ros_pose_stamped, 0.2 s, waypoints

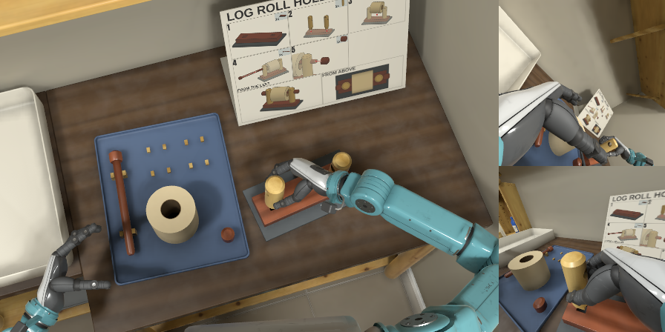R 437 -141 117, -9 71 -70, 99 11 0, 32, tips 17 23 127, 22 69 127, 4 71 128. L 391 232 188, 3 -98 17, -100 -2 9, 96, tips 15 12 123, 21 -106 124, 4 -106 125. Base. Camera 78 26 1370, 33 -10 -94, -28 -96 0
right_pose: {position: {x: 0.4374, y: -0.1411, z: 0.1166}, orientation: {x: -0.613, y: -0.687, z: -0.258, w: 0.292}}
right_gripper: {position: 0.0320}
right_thumb: {thumb_x: 0.0169, thumb_y: 0.0230, thumb_z: 0.1267}
right_index: {index_x: 0.0218, index_y: 0.0693, index_z: 0.1273}
right_middle: {middle_x: 0.0035, middle_y: 0.0706, middle_z: 0.1281}
left_pose: {position: {x: 0.3905, y: 0.2315, z: 0.1879}, orientation: {x: 0.483, y: -0.424, z: 0.525, w: 0.558}}
left_gripper: {position: 0.0960}
left_thumb: {thumb_x: 0.0151, thumb_y: 0.0119, thumb_z: 0.1231}
left_index: {index_x: 0.0212, index_y: -0.1056, index_z: 0.1243}
left_middle: {middle_x: 0.0041, middle_y: -0.1062, middle_z: 0.1253}
base: {forward: 0.0000, left: 0.0000, turn_left: 0.000}

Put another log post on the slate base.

right_pose: {position: {x: 0.4383, y: -0.1410, z: 0.1119}, orientation: {x: -0.613, y: -0.688, z: -0.257, w: 0.291}}
right_gripper: {position: 0.0170}
right_thumb: {thumb_x: 0.0181, thumb_y: 0.0534, thumb_z: 0.1184}
right_index: {index_x: 0.0208, index_y: 0.0529, index_z: 0.1233}
right_middle: {middle_x: 0.0041, middle_y: 0.0575, middle_z: 0.1240}
left_pose: {position: {x: 0.3911, y: 0.2314, z: 0.1879}, orientation: {x: 0.483, y: -0.424, z: 0.525, w: 0.558}}
base: {forward: -0.0003, left: -0.0007, turn_left: 0.000}
